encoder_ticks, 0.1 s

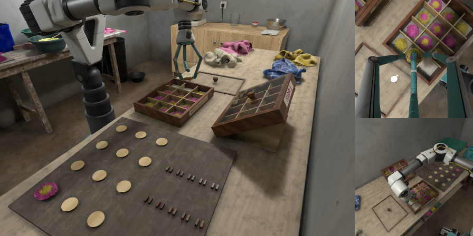R joints 109 1 -103 83 -90 95 79, 518 82 84, 19 -31 -93, -98 -7 -18, 54, tips 0 -33 199, 31 17 200, 27 -15 166. Torso joints 268. Base. Camera 836 -779 472, -33 76 -56, 92 39 -1
3285,2057,878,2998,1023,3132,2942,54,0,-33,199,31,17,200,27,-15,166,268,0,0,2048

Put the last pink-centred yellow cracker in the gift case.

3283,2058,876,3000,1020,3128,2943,39,0,-28,199,26,10,199,27,-16,166,268,0,0,2048
